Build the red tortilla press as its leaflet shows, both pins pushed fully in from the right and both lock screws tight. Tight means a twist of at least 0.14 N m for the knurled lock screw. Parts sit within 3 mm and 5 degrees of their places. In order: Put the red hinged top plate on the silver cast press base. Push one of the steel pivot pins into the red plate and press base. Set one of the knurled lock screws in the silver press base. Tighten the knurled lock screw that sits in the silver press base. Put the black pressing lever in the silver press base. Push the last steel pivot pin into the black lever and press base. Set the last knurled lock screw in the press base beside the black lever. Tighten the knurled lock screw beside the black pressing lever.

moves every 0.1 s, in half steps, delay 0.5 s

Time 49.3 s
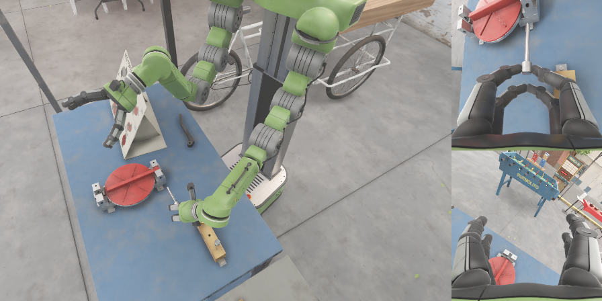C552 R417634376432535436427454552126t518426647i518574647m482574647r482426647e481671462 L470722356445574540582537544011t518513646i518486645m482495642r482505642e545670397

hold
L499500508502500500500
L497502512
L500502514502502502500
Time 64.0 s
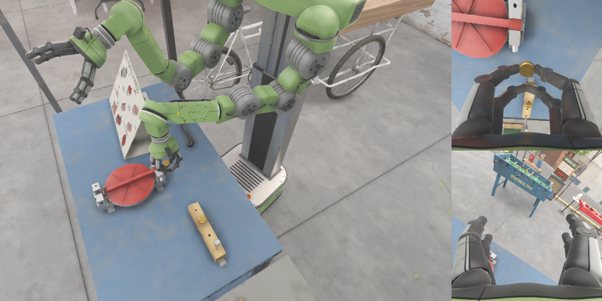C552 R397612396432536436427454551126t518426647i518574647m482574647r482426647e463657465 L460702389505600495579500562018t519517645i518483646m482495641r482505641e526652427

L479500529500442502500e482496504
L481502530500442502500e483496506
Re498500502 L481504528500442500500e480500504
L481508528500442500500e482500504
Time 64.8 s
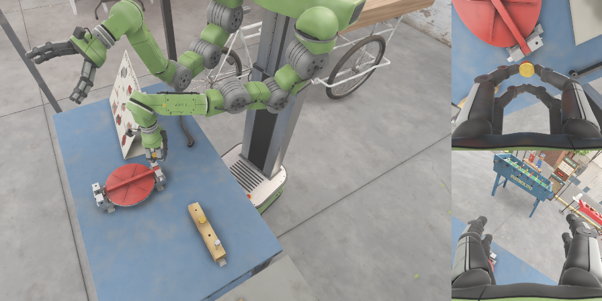C552 R397612396432536436427454551126t518426647i518574647m482574647r482426647e463657465 L450702402507600500501500600018t519517645i518483646m482495641r482505641e517649430

Re500498504 L495532511500486500500e492520501
L498520504500496502500
L502504502t499473487i501539477
Li501539477
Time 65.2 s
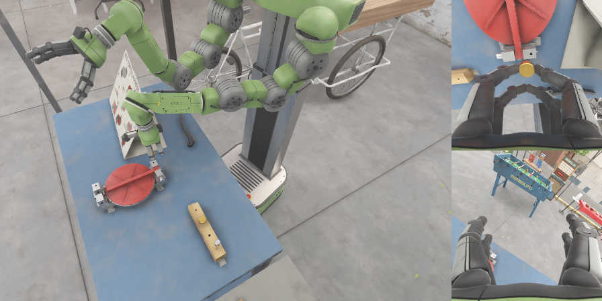C552 R397612396432536436427454551126t518426647i518574647m482574647r482426647e463657465 L445704408506600503458500591018t519517645i518483646m482495641r482505641e514649431

Li501539477
Li501539477
L504498500500498500500i501539477
R504498500
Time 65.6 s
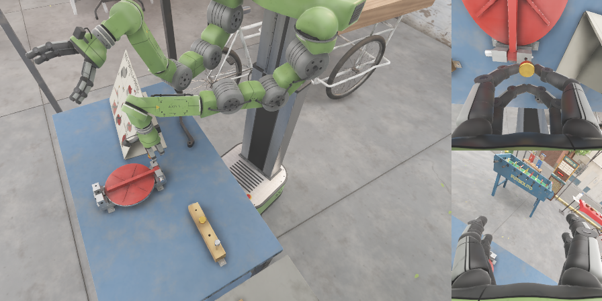C552 R397612396432536436427454551126t518426647i518574647m482574647r482426647e463657466 L443711411506600504444500583018t519517645i518483646m482495641r482505641e513653432

R506496497 L502498502
hold
hold
R504498502
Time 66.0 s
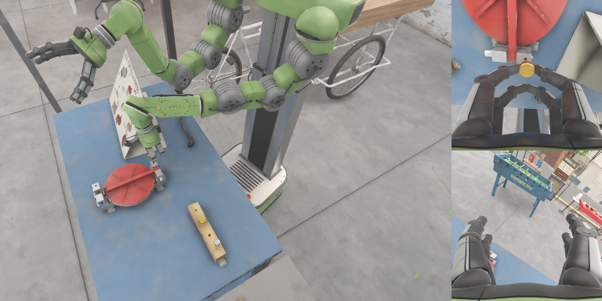C552 R397612396432536436427454551126t518426647i518574647m482574647r482426647e463657466 L443711411505600504444499583018t518517645i518483646m482495641r482505641e513653432

hold
L504500500498500500500
L504508498496502502500
L504512500496502504500
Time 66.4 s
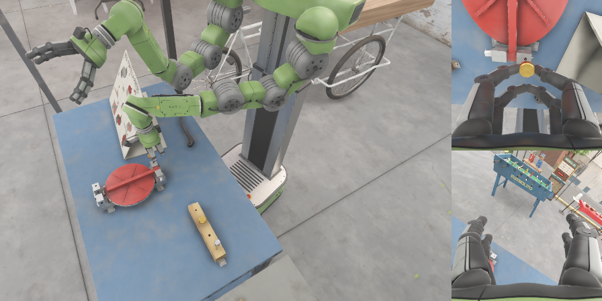C552 R397612396432536436427454551126t518426647i518574647m482574647r482426647e463657465 L443711411506600504443500582018t518517645i518483646m482495641r482505641e513653432

L504512500
L504510500498500502500
L504508500
L502506502
L502506502
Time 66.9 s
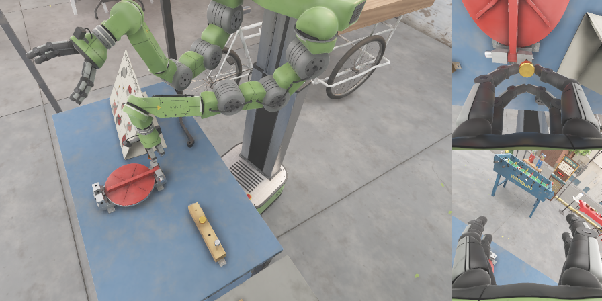C552 R397612396432536436427454551126t518426647i518574647m482574647r482426647e464657465 L443712410505600503444500583018t518517645i518483646m482495641r482505641e514654432

L504506502
L504506500
hold
hold
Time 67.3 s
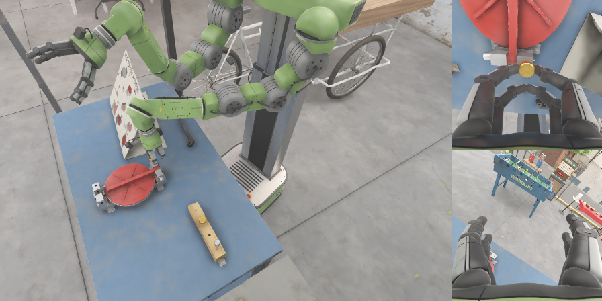C552 R397612396432536436427454551126t518426647i518574647m482574647r482426647e464657465 L443714410503600502444500583018t518517645i518483646m482495641r482505641e515657433

L502498500
hold
hold
L505498495500548500500
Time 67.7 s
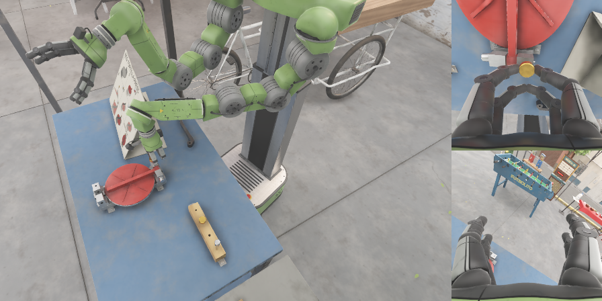C552 R397612396432536436427454551126t518426647i518574647m482574647r482426647e464657465 L443716410504600502444500583018t518517645i518483646m482495641r482505641e515657433

L507498489500598500500
L504498485500616500500
L502498486500618500500
L498498486500618500500
L494498487500618500500
L493498489500618500500
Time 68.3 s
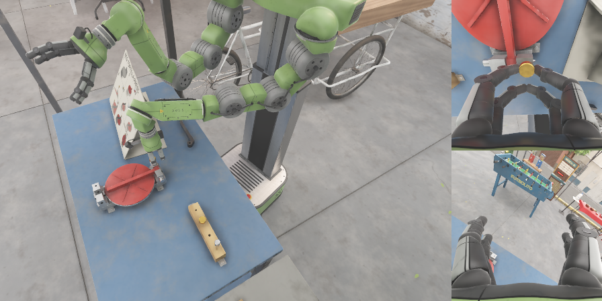C552 R397612396432536436427454551126t518426647i518574647m482574647r482426647e464657465 L444716409504600501466500594018t518517645i518482646m482495641r482505641e515658433

L489498493500618500500
L487498495500618500500
L486498500500618500500
L486498504500618500500
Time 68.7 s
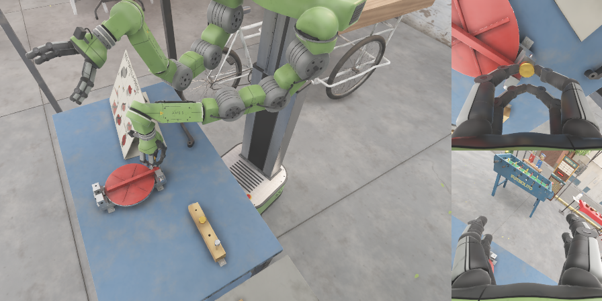C552 R397612395432536436427454551126t518426647i518574647m482574647r482426647e464657465 L443716405504600498552500586018t518517646i518483646m482495641r482505641e514661432

L487498508500618500500
L489498511500618500500
L492498515500618500500
L494500517502618500500
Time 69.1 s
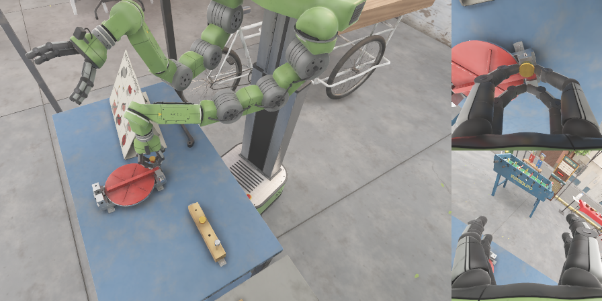C552 R397612395432536436427454551126t518426647i518574647m482574647r482426647e464657465 L440716403501600496599500514018t518517646i518483646m482495641r482505641e513663431

L498498518502616500500
L502498518500616500500
L504500520500618500500
L508500519500618500500
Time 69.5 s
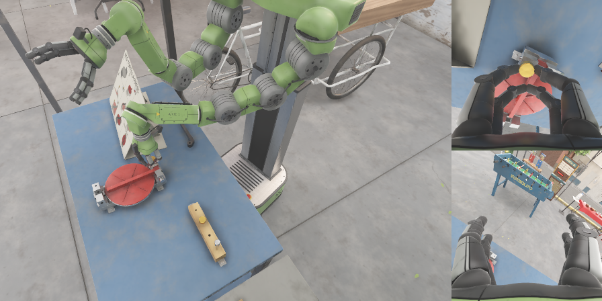C552 R397612396432536436427454551126t518426647i518574647m482574647r482426647e464657465 L436716404498600497573499431018t518517646i518483646m482495641r482505641e511664431

L512498517500616500500
L516498514500616500500t501473486i499539477
L518500512500618500500i499539477
L519500508500618500500i499539477
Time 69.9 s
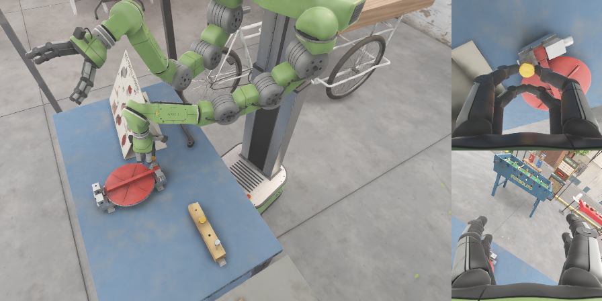C552 R397612396432536436427454551126t518426647i518574647m482574647r482426647e464657465 L435716408496600500492500400018t518517646i518483646m482495641r482505641e511666431

L521500504500608498500t500479490i499531484m500519489r500481489
L514500500500568498500t500493497i500511496m500507497r500493497
L506500499500524500500t499500500i500499500m500499500r500501500
Lt500501500i500499500
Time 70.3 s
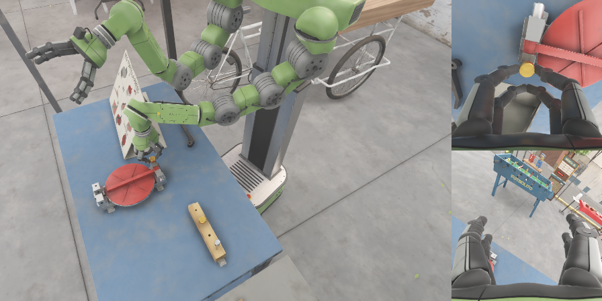C552 R397612396432536436427454551126t518426647i518574647m482574647r482426647e464657465 L437716411497600503418500443018t519517646i518483646m482495641r482505641e511668432

Lt500502500i500499500m500499500r500501500
Lt500502500i500499500m500499500r500501500
L504498502500500500500t500505500i500495500m500492501r500508501
Lt500506500i500494500m500487503r500513503
